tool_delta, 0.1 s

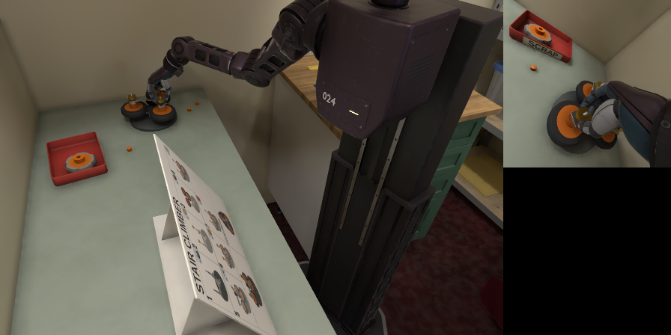R -292 640 1098, 1 100 0, -100 1 5, 18, tips 9 25 104, 20 56 105, 4 55 104, -8 35 49, -18 34 44. Base. Camera 746, 2 65 76, 100 -2 0

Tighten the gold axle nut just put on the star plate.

R501501500499500564485t503517494i499493498m501494499r500501499l500501499 B500500500
